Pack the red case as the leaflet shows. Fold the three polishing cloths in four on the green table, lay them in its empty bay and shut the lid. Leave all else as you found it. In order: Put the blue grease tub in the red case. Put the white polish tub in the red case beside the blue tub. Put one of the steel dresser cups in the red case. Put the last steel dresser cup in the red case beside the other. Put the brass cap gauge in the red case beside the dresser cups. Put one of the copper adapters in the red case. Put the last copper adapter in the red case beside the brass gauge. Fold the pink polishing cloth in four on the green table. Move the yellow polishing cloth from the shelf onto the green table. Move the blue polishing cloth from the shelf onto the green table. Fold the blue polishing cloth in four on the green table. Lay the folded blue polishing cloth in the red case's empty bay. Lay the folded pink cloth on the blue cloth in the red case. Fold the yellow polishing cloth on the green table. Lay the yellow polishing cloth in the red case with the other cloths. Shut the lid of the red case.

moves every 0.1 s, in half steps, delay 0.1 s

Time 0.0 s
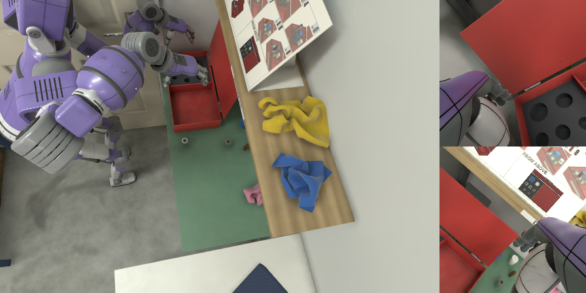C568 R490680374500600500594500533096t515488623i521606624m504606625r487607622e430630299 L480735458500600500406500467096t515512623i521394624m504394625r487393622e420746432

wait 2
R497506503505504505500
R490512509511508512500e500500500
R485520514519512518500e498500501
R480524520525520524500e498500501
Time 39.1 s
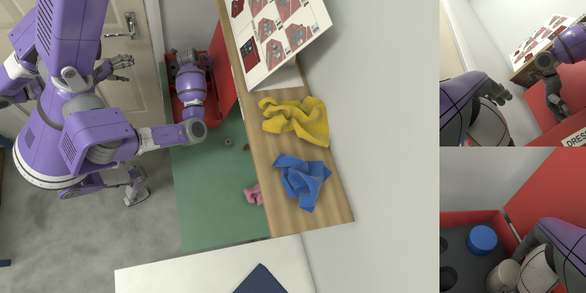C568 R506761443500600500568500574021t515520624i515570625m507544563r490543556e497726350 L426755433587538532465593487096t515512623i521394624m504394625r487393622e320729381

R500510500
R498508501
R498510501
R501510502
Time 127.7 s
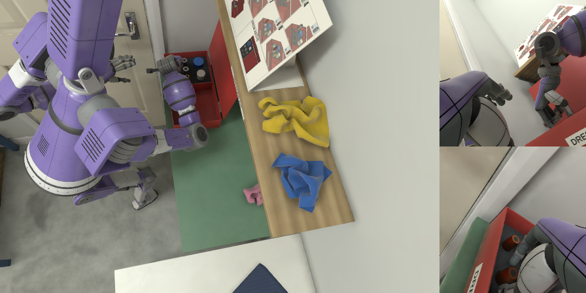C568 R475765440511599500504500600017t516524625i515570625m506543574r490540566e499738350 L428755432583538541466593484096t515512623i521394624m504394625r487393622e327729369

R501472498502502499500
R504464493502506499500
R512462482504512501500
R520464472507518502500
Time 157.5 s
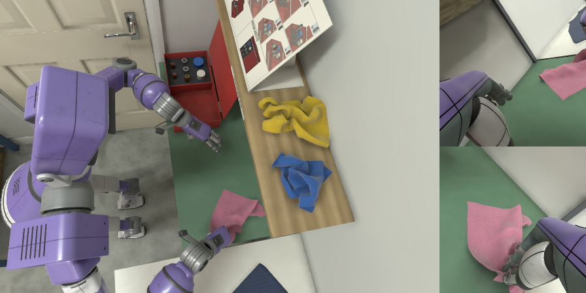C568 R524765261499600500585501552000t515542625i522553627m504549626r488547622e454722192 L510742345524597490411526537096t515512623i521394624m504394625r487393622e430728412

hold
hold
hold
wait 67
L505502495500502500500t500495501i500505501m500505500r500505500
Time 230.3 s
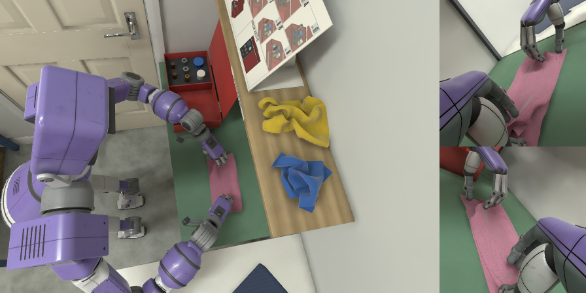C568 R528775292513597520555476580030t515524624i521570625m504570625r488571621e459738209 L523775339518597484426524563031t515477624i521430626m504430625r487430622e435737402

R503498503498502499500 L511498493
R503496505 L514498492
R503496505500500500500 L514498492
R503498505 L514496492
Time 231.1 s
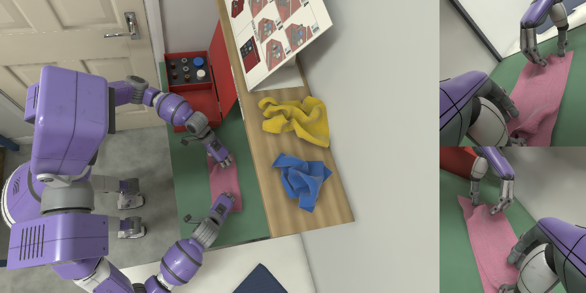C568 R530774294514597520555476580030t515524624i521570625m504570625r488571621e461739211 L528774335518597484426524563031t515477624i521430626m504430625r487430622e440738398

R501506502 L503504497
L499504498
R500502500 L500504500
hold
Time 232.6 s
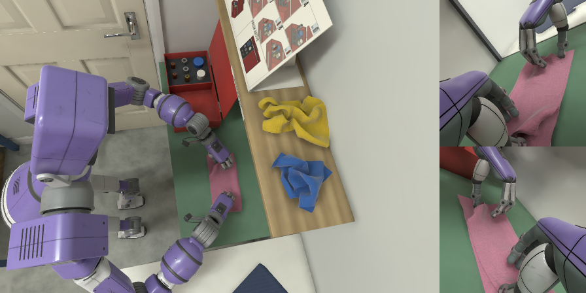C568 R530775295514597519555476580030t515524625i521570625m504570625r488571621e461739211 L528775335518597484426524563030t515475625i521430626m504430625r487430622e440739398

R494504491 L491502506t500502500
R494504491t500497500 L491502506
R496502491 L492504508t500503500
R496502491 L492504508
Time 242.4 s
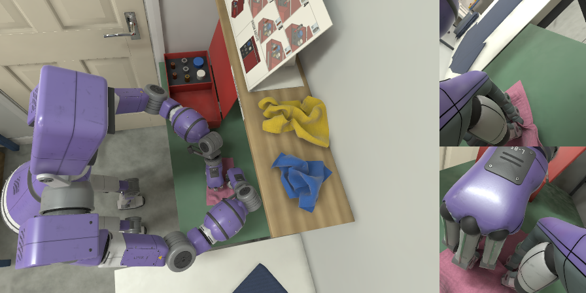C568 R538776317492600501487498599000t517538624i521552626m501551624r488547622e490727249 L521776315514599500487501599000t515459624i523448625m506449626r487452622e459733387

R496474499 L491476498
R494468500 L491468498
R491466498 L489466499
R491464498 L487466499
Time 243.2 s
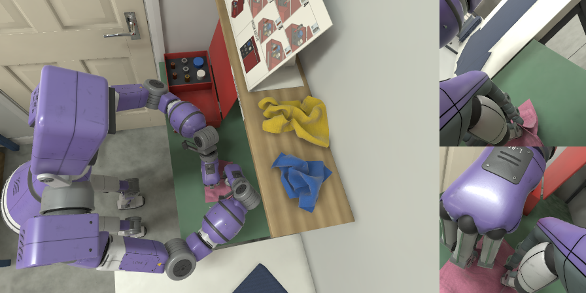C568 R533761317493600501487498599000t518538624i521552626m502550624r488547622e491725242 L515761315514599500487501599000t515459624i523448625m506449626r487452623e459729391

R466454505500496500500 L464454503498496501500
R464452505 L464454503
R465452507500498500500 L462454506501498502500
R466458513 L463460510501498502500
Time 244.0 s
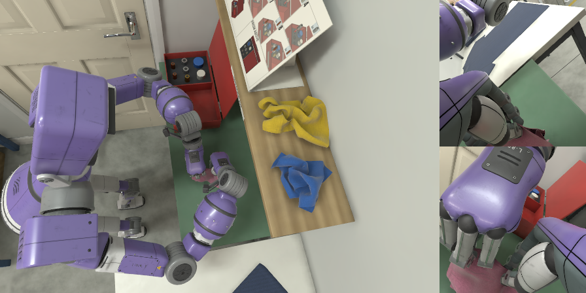C568 R518746326493600501484498599000t518539624i521552626m502550624r488547622e492723243 L500746323514599500483502599000t515458624i523448625m506449626r487452623e453724402

R478498557 L475498556
R478500557e507494542 L476500558
R480500557e506492540 L477502556
R480500557500500500500 L477502554
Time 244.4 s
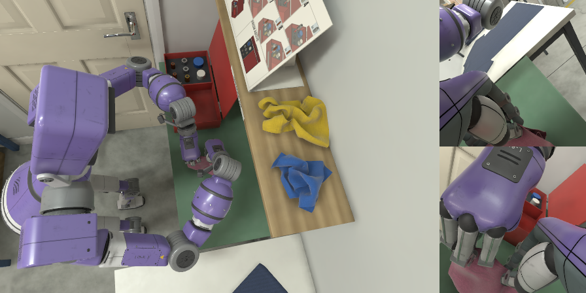C568 R514746337493600500484499599000t518539624i521553626m502550624r488547622e493722251 L496746334514599500483502599000t515458624i523448625m506449626r487452623e443721411

R478500557 L478500557
R480500557 L478500557
R480500559 L478500557
R480500557 L477500556
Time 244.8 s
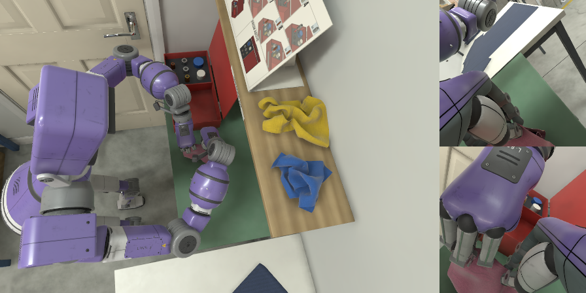C568 R509746351493600500483499599000t518539624i521553626m502550624r488547622e493722261 L491746348514599500483502599000t515458624i523448625m506449626r487452623e431715419

R478500557 L477500556
R479500555 L477500554
R482500550 L480500549
R487500538e499488529 L485500539
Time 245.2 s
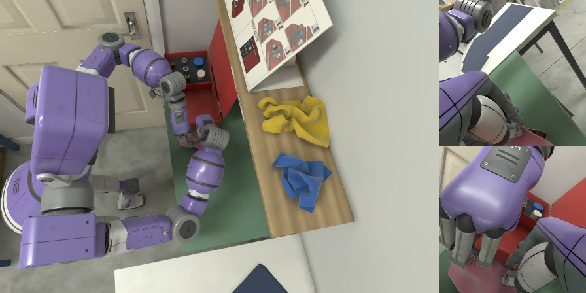C568 R504746362493600500483499599000t518539624i521553626m502550624r488547622e492720271 L487746359514599500483502599000t515458624i523448625m506449626r487452623e420707424

R492500525e502486516 L490502525
R497500511e502492506 L497500511
L499500502
hold
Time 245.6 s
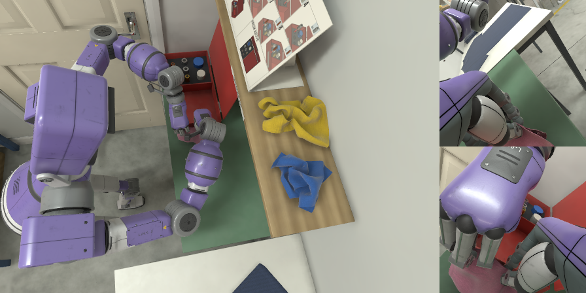C568 R504746364493600500484499599000t518539624i521553626m502550624r488547622e492718273 L486746361514599500483502599000t515458624i523448625m506449626r487452623e417704425

hold
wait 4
R499504498502500501500 L498504501502500501500
R498506499507500502500 L496508501507500502500
R496510499511500501500 L494512500511500501500
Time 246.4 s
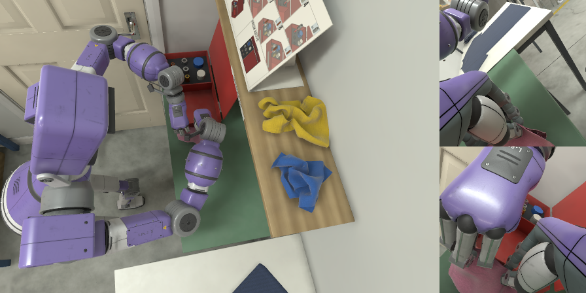C568 R503746364492600502484497599000t518539624i521553626m502550624r488547622e492720272 L486746362513599502483501599000t515458624i523448625m506449626r487452623e417704425

R494514500513500503500 L493514498515500502500
R494516500516500504500 L493514498517502504500
R493516498517500504500 L493514498517500504500
R497512488517500502500 L495514489515500502500
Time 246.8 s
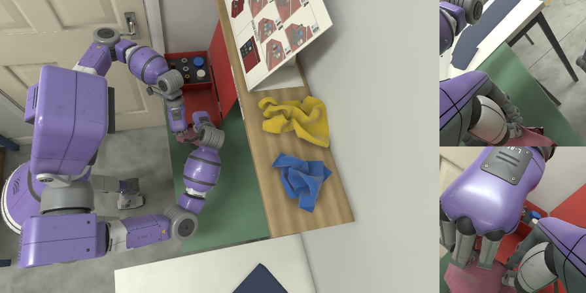C568 R502749365491599512484487598000t518539624i521553626m502550624r488547622e490726268 L484749362511599513484489598000t515458624i523448625m506449626r487452622e420706424

R498510478515500502500 L499510480513500501500
R504506468513500503500 L504506468513500501500
R506506461511500503500 L506504461511500501500
R508506459511500501500 L508502459511500501500
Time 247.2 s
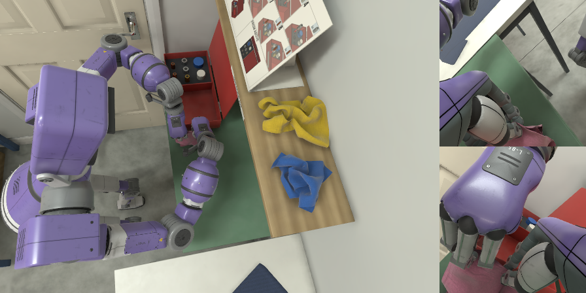C568 R502751359489597523484475596000t518539624i521553626m502550624r488547622e487732260 L484751356510597523484479596000t515458624i523448625m506449626r487453622e429713420

R508504459511498501500 L508504459511500501500
R508506459509498504500 L508506459511500501500
R508508461509500504500 L506508459511500501500e552520470
R508514461509500502500 L506512461509500502500
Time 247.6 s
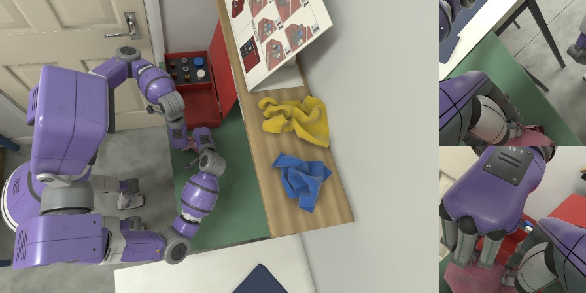C568 R503752350488594531484468593000t518539624i521553626m502550624r488547622e484735251 L486752348509595531485471594000t515458624i523448625m506449626r487453622e440719414

R507518463511500501500 L506516461509500502500
R507520465511500501500 L505520464509500502500
R507520465509500502500 L505520466511500501500
R507522463509500502500 L505522466511500501500
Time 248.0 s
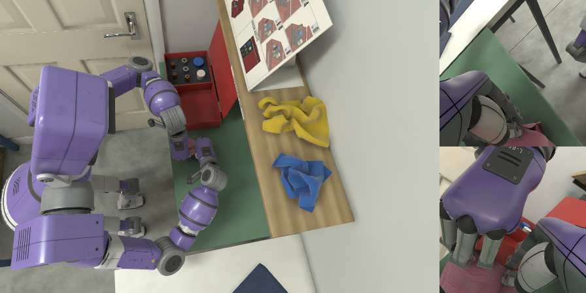C568 R504756343487592537485461591000t518539624i521553626m502550624r488547622e480739243 L487756340508592538485464592000t515458624i523448625m506449626r487452622e449723406

R507524465509500502500 L505522464509500502500
R508526467 L505524466
R506526469502500501500 L505526470502500499500
R505528470 L503528470502500499500
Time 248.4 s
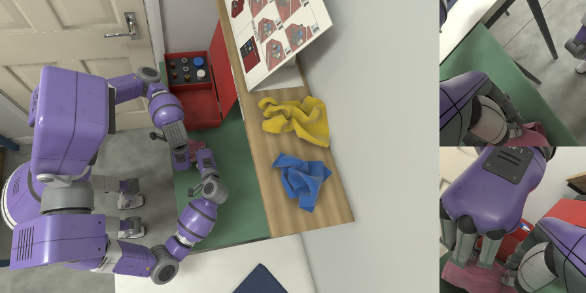C568 R506760336486590541485457589000t518539624i521553626m502550624r488547622e476742237 L488761334507591542485460590000t515458624i523448625m506449626r487452622e454727399

R505528472 L505528470
R507528471 L505530472
R507528471 L503530472
R506528474 L504530474
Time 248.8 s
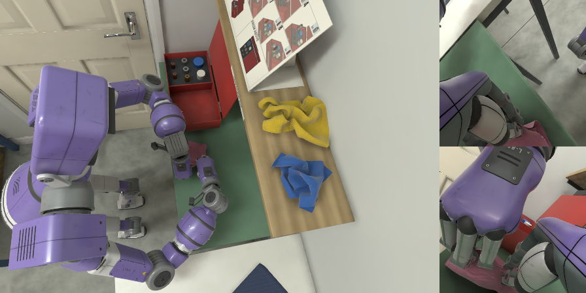C568 R507767329486590542485456589000t518539624i521553626m502550624r488547622e473743233 L489768327507590543485459590000t515458624i523448625m506449626r487452622e456731393

R504528476 L504526476
R504520483 L501520481
R503514489 L501514487
R502506493
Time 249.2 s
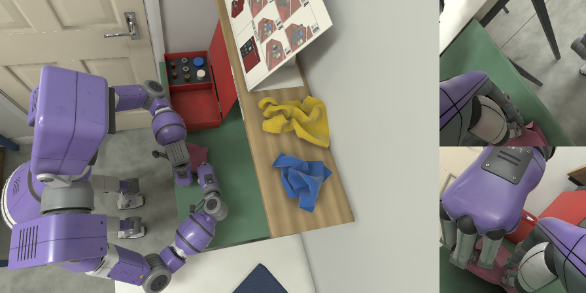C568 R507771326486590542485456589000t518539624i521553626m502550624r488547622e471744232 L490772323507590543485459590000t515458624i523448625m506449626r487452622e457733390

R501502498
hold
hold
hold
Rt502535482i497476488m503493496r499502500
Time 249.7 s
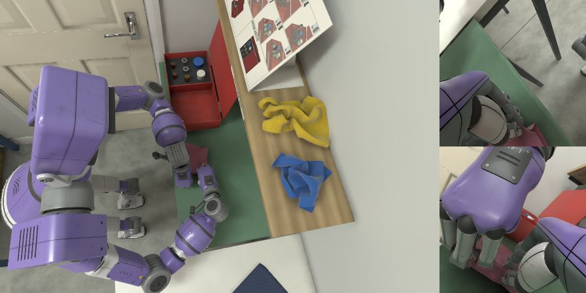C568 R507772325486590542485456589000t518539624i521553626m502550624r488547622e471744231 L490772322507590542485459590000t515458624i523448625m506449626r487452622e457734390

Rt499516493i499491496m502502499r499510501
Rt497493499i499510499m501513500r499519501
R502500499t497484501i499516499m501513500r500519500 L499500498
Rt496480502i499517499m501517501r501512499
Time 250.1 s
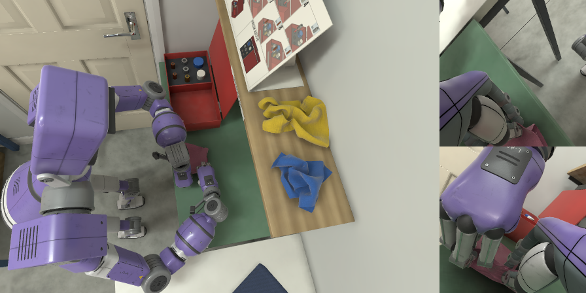C568 R508772325486590542485456589019t516530624i521565626m504563625r487566622e471744231 L490772322507590542485459590000t515458624i523448625m506449626r487453622e457734390

Rt499488501i500510500m501509501r501506499 L500500500
Rt500497500i500502500
hold
Rr500501500
R501498498
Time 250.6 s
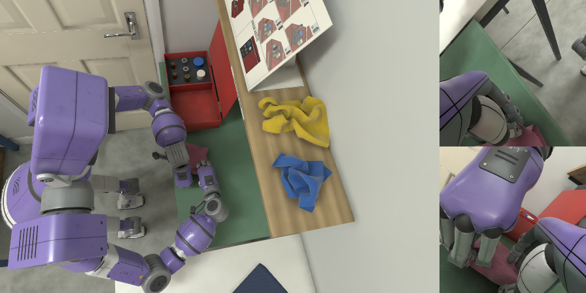C568 R508772325486590542485456589032t515523624i521570625m504570625r488570621e471744231 L490772322507590542485459590000t515458624i523448625m506449626r487453622e457734390

R501498496
R503498495
R503498497
R503498497
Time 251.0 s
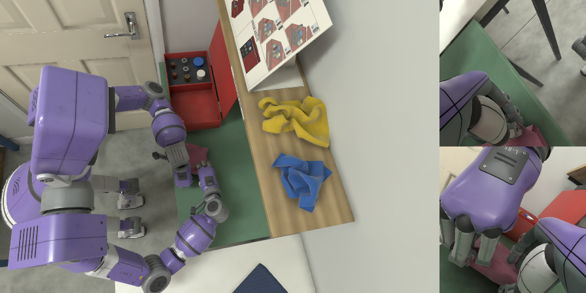C568 R508771324486590542485456589032t515523624i521570625m504570625r488571621e471744231 L490772322507590542485459590000t515458624i523448625m506449626r487453622e457734390

hold
R501500498
hold
hold
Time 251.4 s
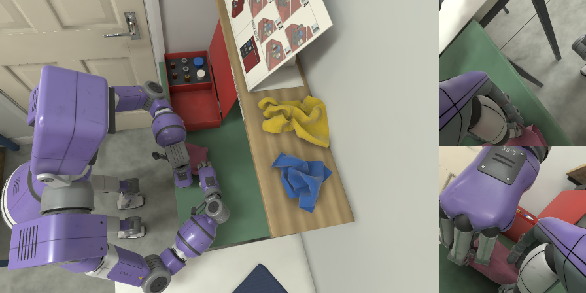C568 R509771324486590542485456589032t515523624i521570625m504570625r488571621e471744231 L490772322507590542485459590000t515458624i523448625m506449626r487453622e457734390

hold
R502492491t500495500i500505500m500505500r500506500
R508484481t500489500i500511500m500511500r500511500e506488484
R517472469t500486500i500514500m500514500r500514500e510482477 L500498500
R520462460e510480475
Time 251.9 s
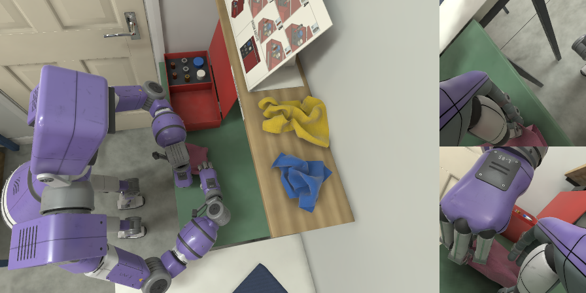C568 R511767319486590542485457589056t515512625i521583626m504583625r488583622e472742228 L490772322507590542485459590000t515458624i523448625m506449626r487453622e457734390

R524456450e508478469 L502494501498498501500
R526458448500502500500e506476467 L503488503494498500500
R525464446498506499500t500499500 L503480505487494499500
R523470444495508497500 L502474508481492497500
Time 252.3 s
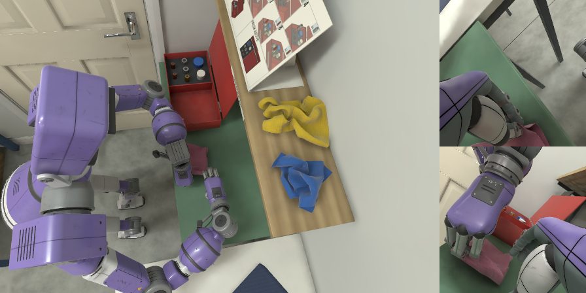C568 R516758307488590541487458590062t515508625i521585625m504585625r488586621e473737221 L491769323506593536482465592000t515458624i523448625m506449626r487453622e456733392

R522474441495512495500 L503466512476490496500
R523476438495512495500 L505462513474488496500
R524478440493512496500 L505462513472488497500
R524480440493514496500 L505462513472488497500
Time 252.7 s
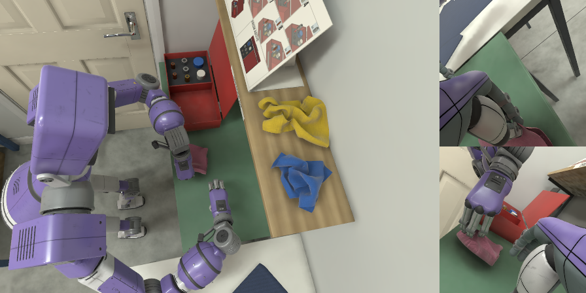C568 R521754296494592538493462592062t515508625i521585625m504585625r488586621e471732212 L491762325507598520475482595000t515458624i523448625m506449626r487453622e449731399

R520478443495514495500 L505462513474488496500
R517478448497512497500 L507456513476486496500
R512480458499510498500 L509448512483486498500
R506482467501508498500 L511440510490484501500
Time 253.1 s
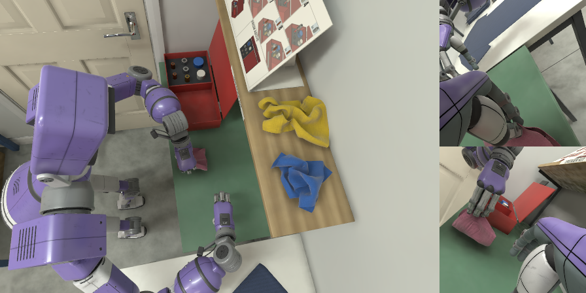C568 R524749284500593536501464593062t515508625i521585625m504585625r488586621e468728205 L493752327507600504465498594000t515458624i523448625m506449626r487453622e444729405

R501482479504506499500 L512434505494484502500
R498482484506506498500 L512430505497484503500
R494482485506506500500 L512426507499484502500
R494480485506506500500 L512426505499484502500
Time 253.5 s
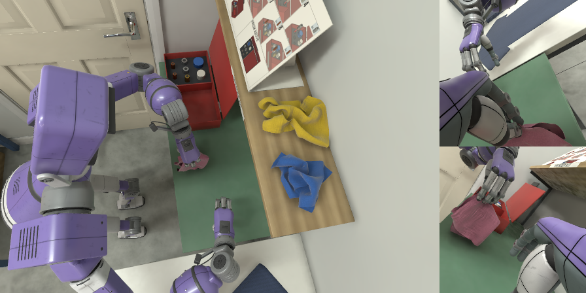C568 R524745280503592540506460591062t515508625i521585625m504585625r488586621e464726201 L496735328505600502453501588000t515458624i523448625m506449626r487453622e450723405

R496482485506506500500 L514424505499484502500
R496482485506506498500 L514426505499484504500
R496482486506508500500e482488480 L514426505499484504500
R496480485506508500500e482486480 L514424507499484502500
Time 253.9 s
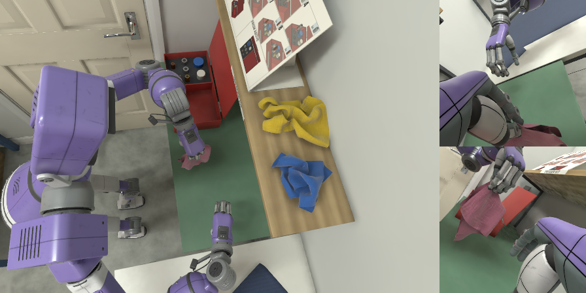C568 R523741277505590543510456589062t515508625i521585625m504585625r488586621e461725197 L498721329503600502444500583000t515458624i523448625m506449626r487453622e458715403

R494482485506506500500e483490482 L514426507499484502500
R495482487506506498500 L512428505499484502500
R496482486508506498500 L512428505499484502500
R496482486506506500500 L512434505499486502500
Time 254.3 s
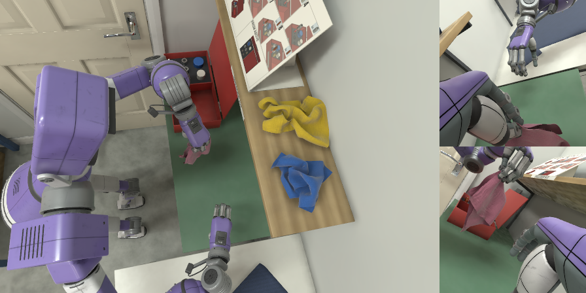C568 R522737274508588547514452587062t515508625i521585625m504585625r488586621e457723193 L501705330501600501434500575000t515458624i523447625m506449626r487453622e465706401

R497488490504504501500 L509450504499488502500e516456498
R498492494502502499500 L507468502e505464505
L502484501500496500500
hold
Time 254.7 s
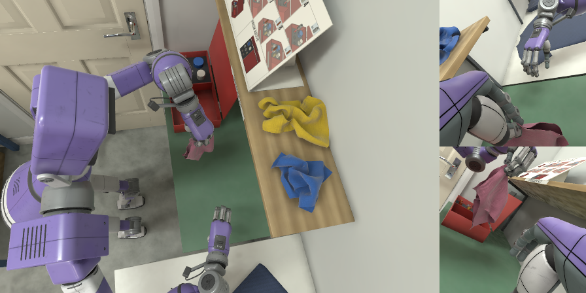C568 R522735273509587549516450585062t515508625i521585625m504585625r488586621e455722192 L502697331500600500430500571000t515458624i523447625m506449626r487453622e467698401

hold
hold
hold
hold
